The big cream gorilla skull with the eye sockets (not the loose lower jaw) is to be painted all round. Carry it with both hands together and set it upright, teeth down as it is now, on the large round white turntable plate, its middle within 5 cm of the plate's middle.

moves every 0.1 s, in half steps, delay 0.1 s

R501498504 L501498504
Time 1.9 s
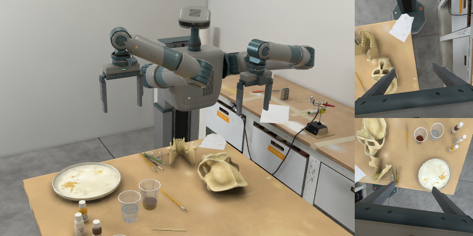C524 R451654621500600500412500453128e522624646 L581670656501600500588499547128e642625711

hold
R495498505500500502500
R489498508503498506500
R477496511507496509500
R468494517512494512500e488524486
R457492521516492516500e481534479
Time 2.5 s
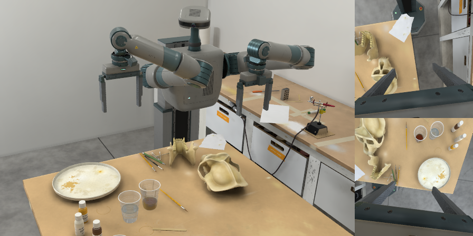C524 R449654622497600502412499452128e521625646 L581670656501600500588499547128e642625711

R445490526519490521500e476540475
R438488531526488525500e474544474
R429482539530486528500e467550470
R424472546537486529500e463556469
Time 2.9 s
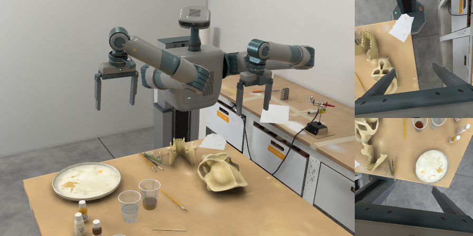C524 R442653625488599511415495448128e518629643 L581670656501600500588499547128e642625711

R420464550543484532500e459562468
R419452554549484533500e453570467
R419440556558484536500e446578465
R426426559566486535500e443584468
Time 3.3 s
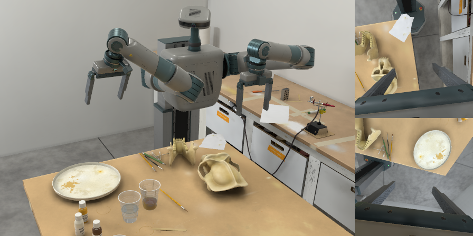C524 R428647633468589532421494439128e509640637 L581670656501600500588499547128e642625711

R434410560574488536500e433588467
R448394556580492535500e425596471
R465380552588498534500e419598473
R486368542595504531500e414600478
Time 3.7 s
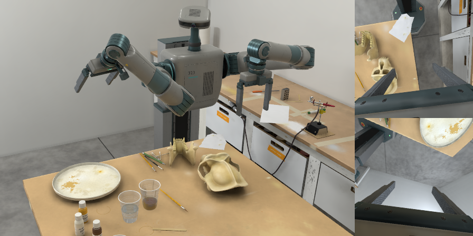C524 R418634641451564559426504433128e499653632 L581670656501600500588499547128e642625711

R510358529601512528500e405602484
R536354513605522525500e393606489
R564356493607534525500e382604495
R587368475602548523500e375600504
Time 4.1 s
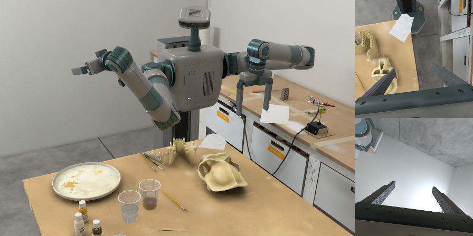C524 R418615645448525581421523442128e488664630 L581670656501600500588499547128e642625711

R603388459595558525500e366588510
R610412450582564524500e361576516
R607438446568568524500e356562523
R600462449552568525500e353546530
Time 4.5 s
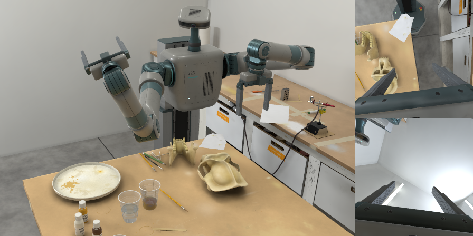C524 R431597640471474592408533480128e469678631 L581670656501600500588499547128e642625711

R586480455540566526500e351530534
R573494463528564528500e350516540
R562506469520562529500e353502544
R558516469515560532500e356490549
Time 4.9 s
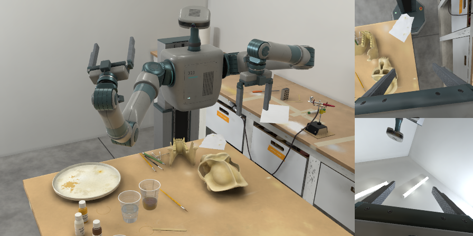C524 R446593631511449585405519524128e441685637 L581670656501600500588499547128e642625711

R562526465509562535500e360478555
R571542457504566538500e367466556
R587564445494572543500e379452554
R599592431483576549500e394442550
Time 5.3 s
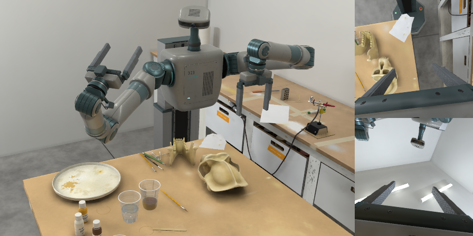C524 R455596626542448575414503551128e425683643 L581670656501600500588499547128e642625711

R605618416469576553500e417432540
R596642407458572559500e438432531
R579656402450564562500e458434520
R552664401445556565500e471440512
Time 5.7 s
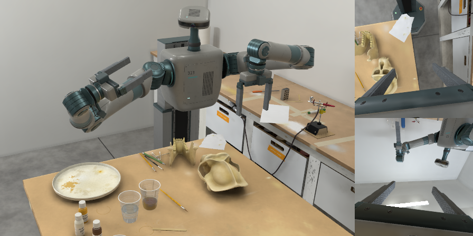C524 R472615612582476552445492583128e409671651 L581670656501600500588499547128e642625711

R524666400443548565500e479444509
R494666404443540567500e481448509
R462664407445532569500e483450511
R435658413448526570500e483452511
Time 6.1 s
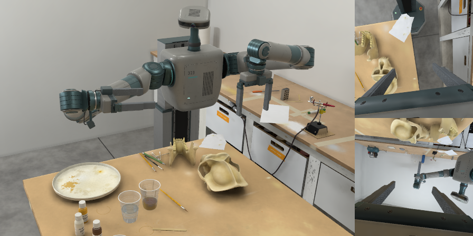C524 R476637598593513533466502594128e406665652 L581670656501600500588499547128e642625711

R408650421452520572500e484458513
R387642430456516571500e483466511
R368632440462512570500e482468515 Le498502498
R355620450466506570500e484468516
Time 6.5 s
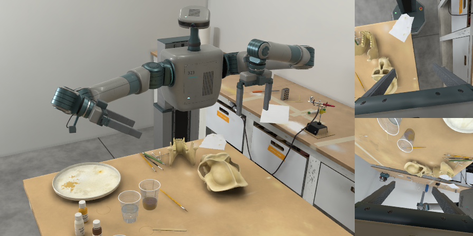C524 R465661585584552514475516595128e403659655 L581670656501600500588499547128e642625711

R345606462471504567500e484474514
R338592473477500566500e488478514
R338580483481498563500e486480516
R339570493486496559500e488480512
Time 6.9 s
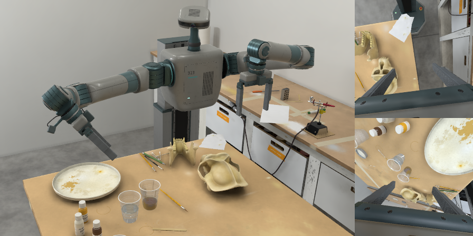C524 R439681577558581500469522593128e399654658 L581670656501600500588499547128e642625711

R344558501490496556500e488482512
R350548508493496552500
R359538515497496549500
R369532519500494544500
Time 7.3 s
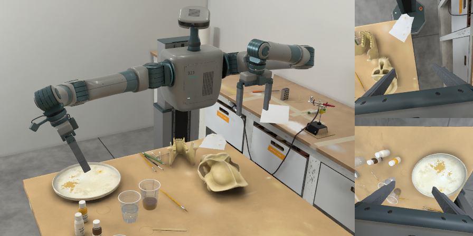C524 R414691577533594496461517591128e396652661 L581670656501600500588499547128e642625711

R382524519502494538500
R396518519503494534500e497492508
R408514522502496530500e493488507
R422510521504496526500e497492505
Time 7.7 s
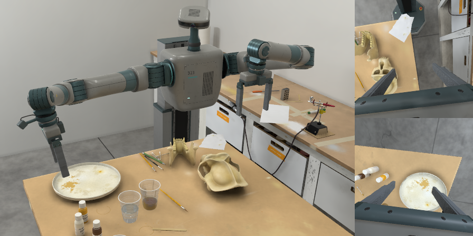C524 R398695579515599498456509590128e395652663 L581670656501600500588499547128e642625711

R436506519503496522500e498494502
R450502515502498516500
R466500513502498512500
R479500509
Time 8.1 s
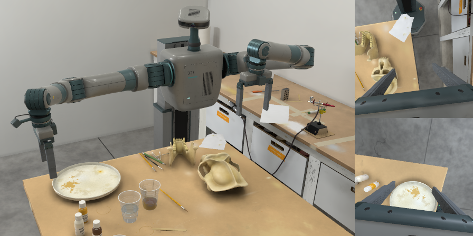C524 R386697581503600500454502589128e393650664 L581670656501600500588499547128e642625711

hold
R497498505
hold
hold
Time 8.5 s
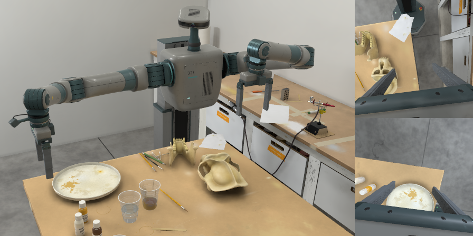C524 R384697582500600500454500589128e393650665 L581670656501600500588499547128e642625711

hold
hold
R503494506
R503492508
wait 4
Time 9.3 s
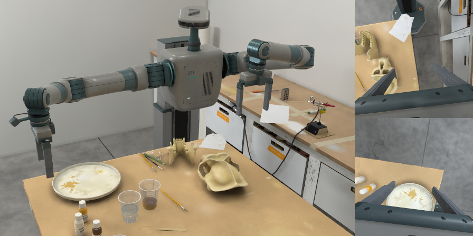C524 R384697583500600500454500589128e392650665 L581670656501600500588499547128e642625711

R501510504500500500489
R501522504
R501542504500500502500
R501558504
R501578504
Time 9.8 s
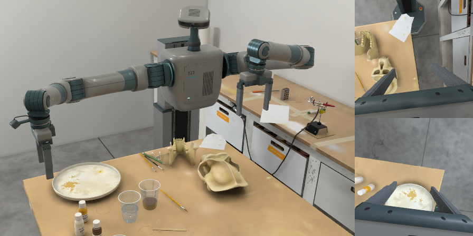C524 R384700583500600500453500589117e392651666 L581670656501600500588499547128e642625711

R503590504
R505592507
R509584509
R516564512
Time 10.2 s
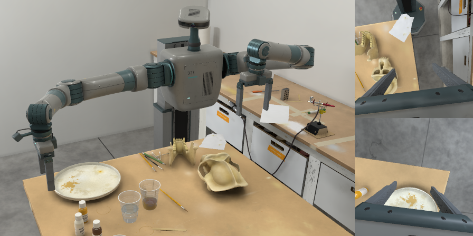C524 R384713583499600501453499589117e390655667 L581670656501600500588499547128e642625711

R522544515
R524526515
R523512517
R525504517
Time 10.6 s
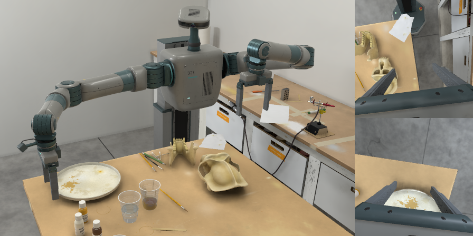C524 R387722584499600500454499589117e388657670 L581670656501600500588499547128e642625711

R529500518
R537498521
R544498526
R555498532
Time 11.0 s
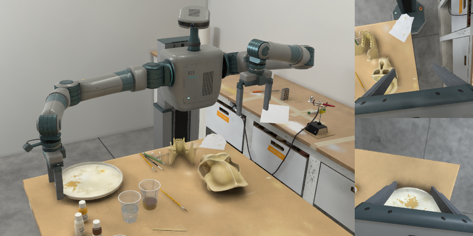C524 R391723586499600500454500589117e387657672 L581670656501600500588499547128e642625711

R564496537
R573496540
R573496542
R568496539
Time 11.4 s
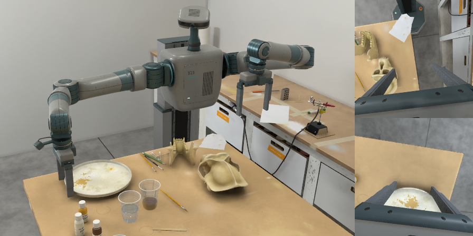C524 R400723591499600500454500589117e384657675 L581670656501600500588499547128e642625711

R562496535
R551496529
R540498522
R527498516
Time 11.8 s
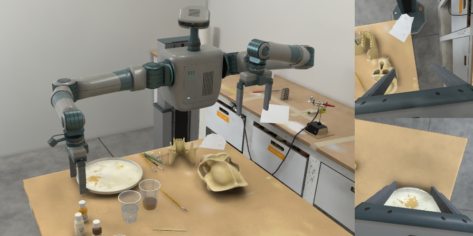C524 R410723597499600500454500589117e383657678 L581670656501600500588499547128e642625711

R518498512
hold
hold
hold
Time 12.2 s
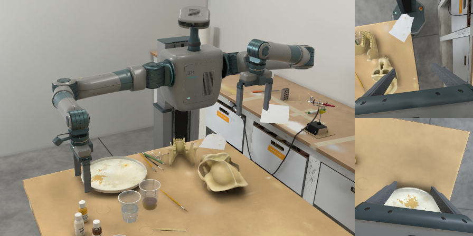C524 R413723598499600500454500589117e382657678 L581670656501600500588499547128e642625711

hold
R498486500 L498500500498492502460e499488504
R494472499 L497504496495484505460e501480510
R497446496 L493506493493472507460
R508424499500498500500 L490510489491464509490
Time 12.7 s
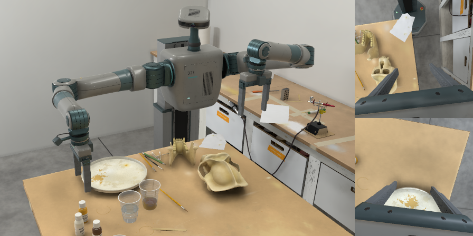C524 R412722598500600500454500589117e383657678 L581671655500600499587500549093e642624712

R531404502500488500500 L490512487490458512500
R555396506500476500500 L489514483488454514500
R582402508500466500500 L489514483488450516500
R602412509500460500500e538478454 L488516486488450516500
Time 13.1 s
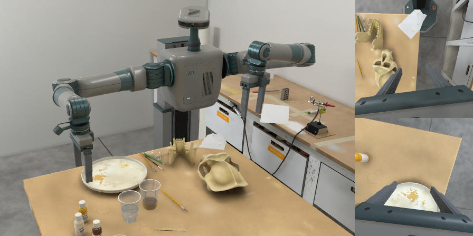C524 R415709597500600500449500586117e384656675 L579673653496600494575507566083e644623714

R619428511500458500500 L487516484490450518500
R627442514500458500500 L487516484490450518500
R632454517500458500500 L487514484491450520500e517528504
R634462521500458500500 L487514484493450519500
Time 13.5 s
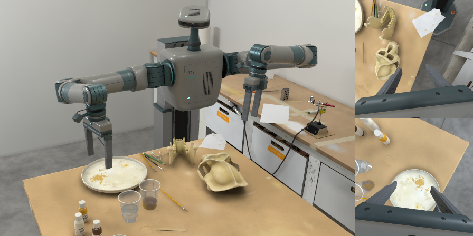C524 R435696599500600500430500572117e391653666 L577676650489598485551518584083e648626716

R637468522500458500500 L486514486493450521500
R639472522500460500500e564480438 L488516486493450523500
R639476524500460500500e566476440 L488516486493450523500
R639478524500460500500 L490516485496452525500
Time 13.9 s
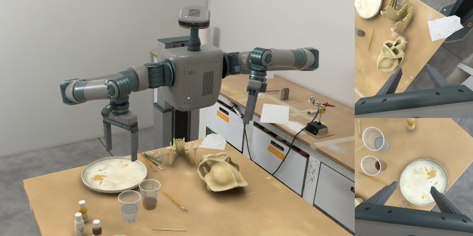C524 R456692601499600500416500554117e400650658 L575678647483596478524526594083e651630717

R639482526500458500500 L488514486496452525500
R639484526500458498500 L488516486498452527500
R641488524502458498500 L488516486498452527500
R641488524502458498500 L490516487498452529500
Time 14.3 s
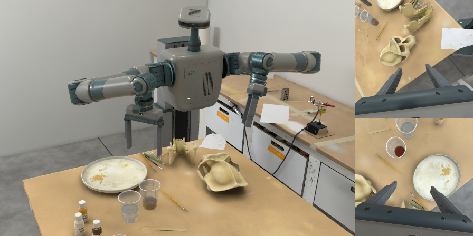C524 R477689605499600499406500535117e411647649 L573681644478593471496529596083e653634718

R641490522500460500500 L490516487498454529500
R641492522500460500500 L490516487498454531500
R643494522500460500500e606472450 L488516488500456530500
R642496520500458498500e609466456 L490516487501456532500
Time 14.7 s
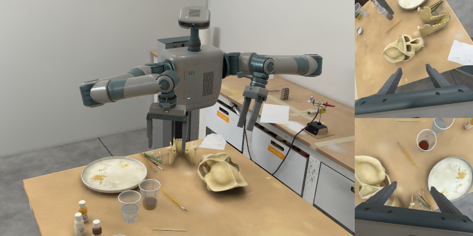C524 R498688608499600500401499514117e426645640 L571684642472589464468527591083e656638720

R642498518500458498500e610462462 L490516489503456532500
R640498516500458498500e618476463 L490516489503456532500
R641500514500460500500e624484466 L490516489503458534500
R639502514500460500500 L490516489503458534500
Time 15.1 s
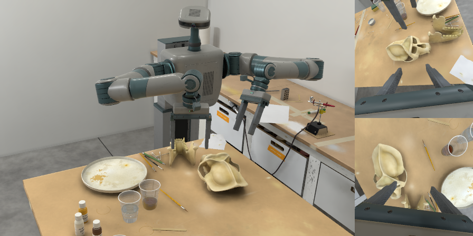C524 R517688610500600500400500494117e439640636 L570686640467585458446520582083e658642721

R627504512500464500500 L491516491503462532500
R611502510498468498500 L493514491502466530500
R586500508498474498500 L493510495501474524500
R563500505498482498500 L493508497503480520500
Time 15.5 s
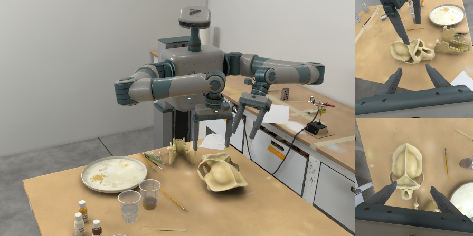C524 R537689611499600500403499474117e457639631 L569689638463579452428507569083e660648722

R539500504500488498500
L498502500
hold
L500498502500498500500
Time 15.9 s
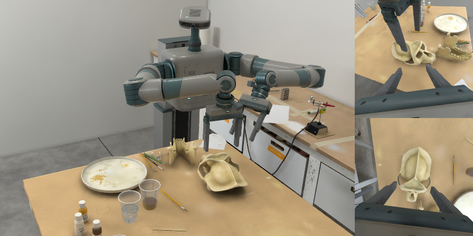C524 R545689611500600500406500466117e464639631 L568690637460577450422500562083e661651723

hold
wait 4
R498498502 L499498504
R496498503 L499496504
hold
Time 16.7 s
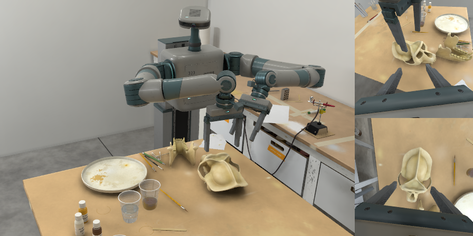C524 R546689611500600500406500466117e464639631 L568690637461577450421500562083e661651723

hold
hold
hold
R498514502
R498530500
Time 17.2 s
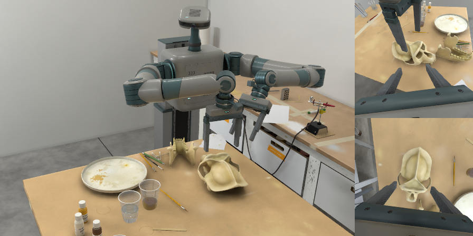C524 R545689611500600500406500466117e464639631 L568690637461577450421500562083e661651723

R496556501
R496574501
R498584500
R498582502
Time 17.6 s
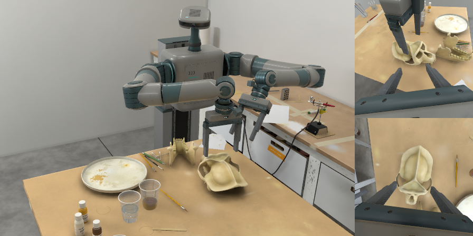C524 R545696611500600500406500466117e463643630 L568690637461577450421500562083e661651723

R501570504
R501556504
R501538504
R500526502
